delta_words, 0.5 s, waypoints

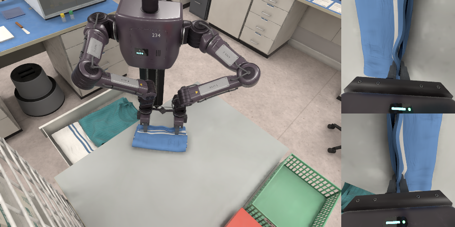R -69 1016 668, -2 97 -26, -2 -26 -97, 8. L 105 1016 660, -1 97 -26, 3 26 97, 9. Base. Camera 1816, 5 79 61, 100 -7 0

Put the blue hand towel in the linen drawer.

R right 1 up 20 near 4 tipaway 0 close 4 L right 2 up 19 near 6 tipaway 0 close 4 B500500500
